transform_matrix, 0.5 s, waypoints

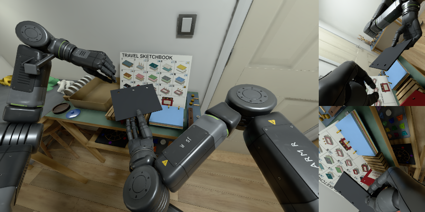R 418 97 986, 85 36 38, 38 7 -92, 0, tips 15 40 124, 20 54 126, 4 53 125, -13 50 121, -28 50 109. L 541 227 1046, 30 -36 -88, 21 93 -30, 0, tips 15 -36 124, 16 -58 125, 6 -44 74, -10 -40 66, -22 -40 59. Base. Head 4 33. Camera 172 8 1259, 73 6 -68, 7 -100 -1
right matrix: 0.353 0.381 0.854 0.418 -0.932 0.068 0.355 0.097 0.077 -0.922 0.380 0.986; gripper: 0.000; thumb: 0.015 0.040 0.124; index: 0.020 0.054 0.126; middle: 0.004 0.053 0.125; ring: -0.013 0.050 0.121; little: -0.028 0.050 0.109
left matrix: -0.929 0.214 0.302 0.541 0.098 0.929 -0.356 0.227 -0.357 -0.301 -0.884 1.046; gripper: 0.000; thumb: 0.015 -0.036 0.124; index: 0.016 -0.058 0.125; middle: 0.006 -0.044 0.074; ring: -0.010 -0.040 0.066; little: -0.022 -0.040 0.059
base: 0.000 0.000 0.000
head: 0.068 0.571

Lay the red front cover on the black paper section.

right matrix: 0.071 0.212 0.975 0.411 -0.979 -0.171 0.108 0.082 0.190 -0.962 0.196 0.987; thumb: 0.015 0.059 0.116; index: 0.020 0.039 0.120; middle: 0.004 0.050 0.123; ring: -0.012 0.048 0.120
left matrix: -0.901 0.122 0.416 0.565 0.105 0.992 -0.062 0.223 -0.421 -0.012 -0.907 0.990; gripper: 0.001; little: -0.021 -0.040 0.059
